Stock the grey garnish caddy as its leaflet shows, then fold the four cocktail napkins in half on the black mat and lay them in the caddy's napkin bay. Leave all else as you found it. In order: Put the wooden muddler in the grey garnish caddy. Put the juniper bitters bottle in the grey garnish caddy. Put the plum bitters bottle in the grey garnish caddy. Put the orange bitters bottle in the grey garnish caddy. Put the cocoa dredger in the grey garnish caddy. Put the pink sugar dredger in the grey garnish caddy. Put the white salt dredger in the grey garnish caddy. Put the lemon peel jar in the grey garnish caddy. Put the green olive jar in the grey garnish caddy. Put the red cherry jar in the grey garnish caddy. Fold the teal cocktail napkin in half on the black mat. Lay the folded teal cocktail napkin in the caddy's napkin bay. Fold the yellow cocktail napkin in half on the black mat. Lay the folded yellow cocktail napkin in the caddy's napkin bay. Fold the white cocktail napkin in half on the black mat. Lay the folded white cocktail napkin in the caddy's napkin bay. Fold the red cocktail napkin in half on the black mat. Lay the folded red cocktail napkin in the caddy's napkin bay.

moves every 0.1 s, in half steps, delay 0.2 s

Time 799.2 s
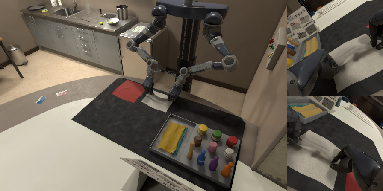C543 R507742519515598490452498412000t515536625i518550625m506545563r490543556l478542551e468685613 L543742499484598507551503586000t515460623i516446624m506455563r490457556l478458551e634662496

R498474498 L498472500e496476491
R498472498 L498472498e498476491
R498472498 L498472498e500476492
R500472498 L498472498e499480494
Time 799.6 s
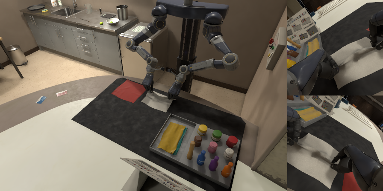C543 R507737518515598489452497412000t515537625i518550625m506545563r490543556l478542551e467684612 L543737498484599507551502586000t515460623i516446624m506455563r490457556l478458551e634658495

R499470496 L498470498e499478494
R497470495 L497468495e499476494
R497466495 L497468495e499474494
R499466496 L497468493
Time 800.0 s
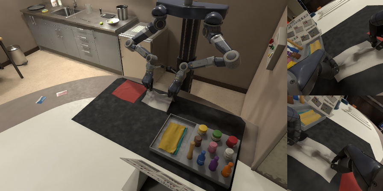C543 R506731517514598489452497412000t515537625i518550625m506545563r490543556l478542551e466682611 L542730497484599507551502586000t515460623i516446624m506455563r490457556l478458551e634654494

R497468495 L497468493
R495468493e489480484 L497468495
R497468495 L497466495
R497466495 L497466495
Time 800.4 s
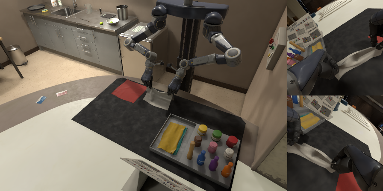C543 R505724515515598489452498412000t514537625i518550625m506545563r490543556l478542551e464679608 L541724495484599507551502586000t515460623i516446624m506455563r490457556l478458551e634648493

R499466496 L497466493e499470496
R499464496 L499466496e499466496
R499464496 L498464498
R497470495 L498470498
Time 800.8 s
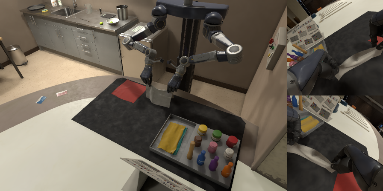C543 R505715514515598489452498412000t514537625i518550625m506545563r490543556l478542551e461675605 L540715494484599507551502586000t515460623i516446624m506455563r490457556l478458551e634641492

R498478498 L498478498
R500486500 L500486498
hold
hold
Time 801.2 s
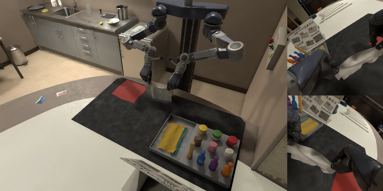C543 R504711513515598489452498412000t514537625i518550625m506545563r490543556l478542551e460673603 L540710493485599507551502586000t515460623i516446624m506455563r490457556l478458551e634638492

hold
R500498502
hold
hold
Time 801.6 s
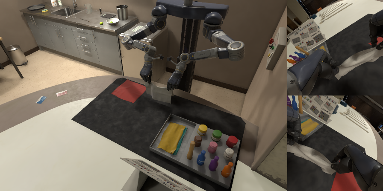C543 R504710513515598489452498412000t514537625i518550625m506545563r490543556l478542551e460673603 L540710493484599507551502586000t515460623i516446624m506455563r490457556l478458551e634637492

hold
hold
hold
hold
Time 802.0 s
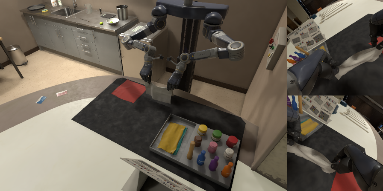C543 R504710513514598489452497412000t514537625i518550625m506545563r490543556l478542551e460673603 L540710493484599507551502586000t515460623i516446624m506455563r490457556l478458551e634638492

hold
hold
hold
hold
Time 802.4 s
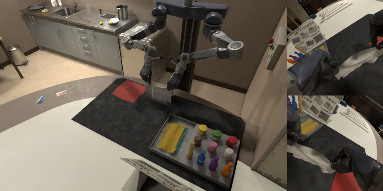C543 R504710513514598489452497412000t514537625i518550625m506545563r490543556l478542551e460673603 L540710493484599507551502586000t515460623i516446624m506455563r490457556l478458551e634638492

hold
hold
hold
hold
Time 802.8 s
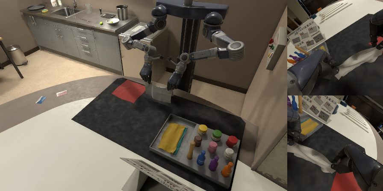C543 R504710513515598489452497412000t514537625i518550625m506545563r490543556l478542551e460673603 L540710493484599507551502586000t515460623i516446624m506455563r490457556l478458551e634638492

hold
hold
hold
hold
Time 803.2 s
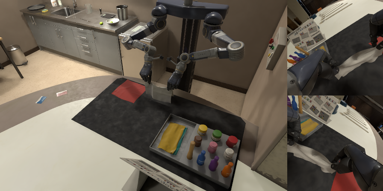C543 R504710513515598489452497412000t514537625i518550625m506545563r490543556l478542551e460673603 L540710493484599507551502586000t515460623i516446624m506455563r490457556l478458551e634638492

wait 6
L500498502
R495498493 L495498493
R487496481 L489496482
R478494467e496482479 L480494468
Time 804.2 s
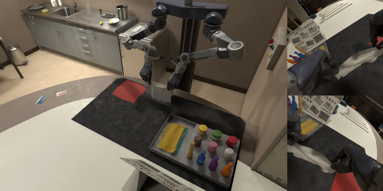C543 R504710513515598489452497412000t514537625i518550625m506545563r490543556l478542551e460673603 L540710493484599507551502586000t515460623i516446624m506455563r490457556l478458551e634638492

R472494456 L472494454e479490494
R465492449500500500500 L466494445e475490493
R462492444 L464492442
R466492445500500500500e500492480 L468494445500500502500e472496495
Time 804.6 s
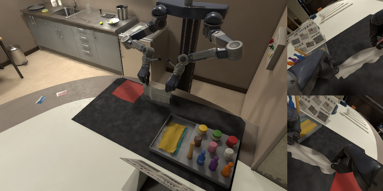C543 R499709506514598489452498412000t514537625i518550625m506545563r490543556l478542551e460670599 L535709486485599507551502586000t515460623i516446624m506455563r490457556l478458551e631636491

R471496450e502486468 L471496448e472496497
R472496454 L474496452
R474496456 L476496457
R476498457 L478498457
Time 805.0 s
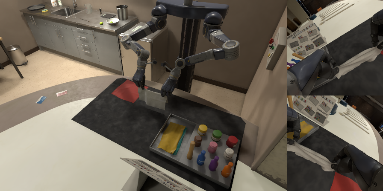C543 R490709492515598490452499412000t514537625i518550625m506545563r490543556l478542551e460665591 L527709471484598507551502586000t515460623i516446624m506455563r490457556l478458551e624635490

R476500457 L476500457e472506497
R478500457 L476500457e468504498
R477500459 L477500459e468506498
R480500466 L480500464
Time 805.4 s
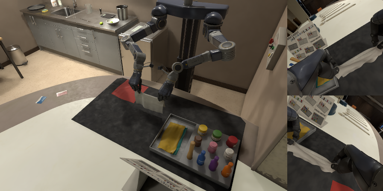C543 R485709482515598490452499412000t514537625i518550625m506545563r490543556l478542551e463663584 L521709461484598507551502586000t515460623i517446624m506455563r490457556l478458551e618636490

R483500472 L485500471
R490500480 L490500480
R494502489 L494502491
R498504498 L498504498
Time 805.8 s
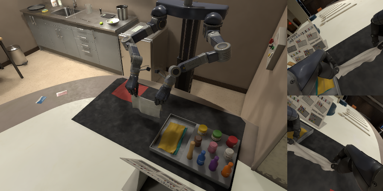C543 R481709475515598490452499412000t514537625i518550625m506545563r490543556l478542551e464662580 L517709454484598507551502586000t515460623i517446624m506455563r490457556l478458551e614637490

R502506502e501492496 L502506502
R503508507e500496500 L505508507
R502510509e502506500 L504510509
R506514509 L504514509
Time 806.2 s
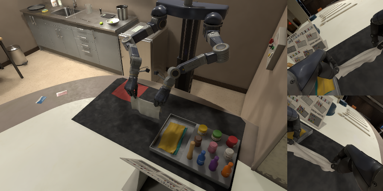C543 R480710473515598490452498412000t514537625i518550625m506545563r490543556l478542551e465662579 L516710452484598507551502586000t515460623i517446624m506455563r490457556l478458551e613639490

R506514509 L506514509
R508516514 L508516512
R509518516 L509518516
R511520518 L510520520
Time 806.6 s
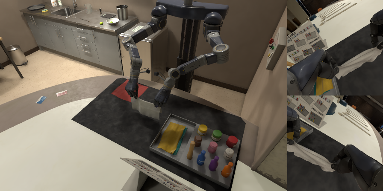C543 R481713474515598490452498412000t514537625i518550625m506545563r490543556l478542551e465664580 L517713454484598507551502586000t515460623i517446624m506455563r490457556l478458551e613640490

R510522520 L512522521e502506500
R512522523 L512524523
R512522523 L512522523
R512522523 L512522523
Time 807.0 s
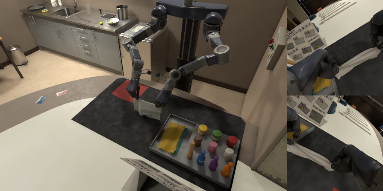C543 R482718478515598490452498412000t514537625i518550625m506545563r490543556l478542551e465667583 L519718457484598507551502586000t515460623i517446624m506455563r490457556l478458551e615642490

R514522523 L512522521
R512522523 L512522523
R512522523 L514522523
R512522523 L514522525
